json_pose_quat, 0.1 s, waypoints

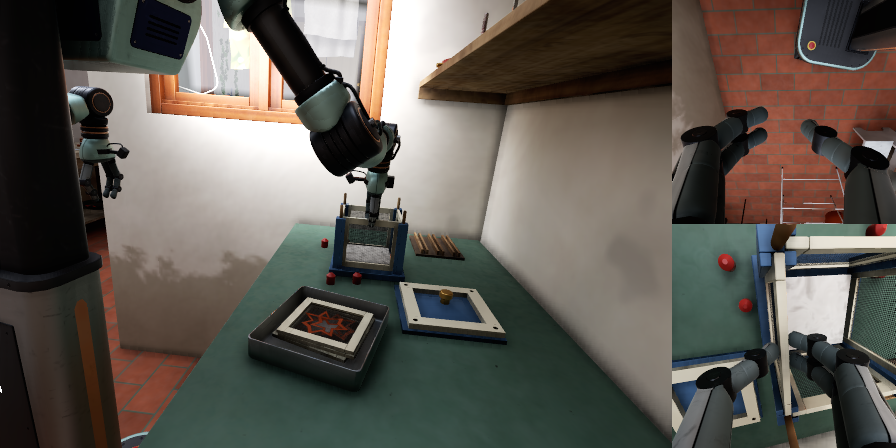R 480 -438 177, 18 4 -98, 97 17 19, 7, tips 0 -13 146, 12 11 147, -12 12 146. L 265 257 204, 2 2 -100, -99 -11 -2, 32, tips 0 25 145, 12 -24 147, -12 -24 147. Base. Camera -464 -566 437, 93 23 -28, 26 -96 7
{"right": {"position": [0.480, -0.438, 0.177], "rotation": [0.059, 0.639, 0.763, 0.074], "gripper": 0.007, "thumb": [0.000, -0.013, 0.146], "index": [0.012, 0.011, 0.147], "middle": [-0.012, 0.012, 0.146]}, "left": {"position": [0.265, 0.257, 0.204], "rotation": [0.015, -0.744, 0.669, -0.001], "gripper": 0.032, "thumb": [0.000, 0.025, 0.145], "index": [0.012, -0.024, 0.147], "middle": [-0.012, -0.024, 0.147]}, "base": [0.000, 0.000, 0.000]}

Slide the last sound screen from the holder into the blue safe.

{"right": {"position": [0.458, -0.463, 0.206], "rotation": [0.056, 0.641, 0.762, 0.071], "gripper": 0.027, "thumb": [0.000, -0.027, 0.146], "index": [0.012, 0.025, 0.147], "middle": [-0.012, 0.025, 0.146]}, "left": {"position": [0.264, 0.257, 0.204], "gripper": 0.033, "index": [0.012, -0.023, 0.147]}, "base": [-0.001, 0.000, 0.000]}
